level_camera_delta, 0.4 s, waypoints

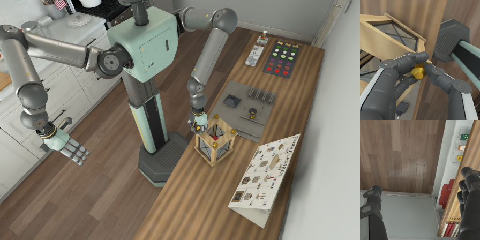R -505 765 432, 0 100 0, 94 -1 -33, 126, tips 0 -75 145, 23 74 147, 0 74 147, -23 74 147. L 40 969 669, 1 100 0, -92 1 40, 15, tips 0 16 144, 23 4 142, 0 -17 146, -23 -7 146. Base. Camera 1188, -5 80 60, 100 6 0

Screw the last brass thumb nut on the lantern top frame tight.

R500500500i500500500m500500500r500500500 L499500500500531500486t500481491i500500500m500516494r500508496 B500500500
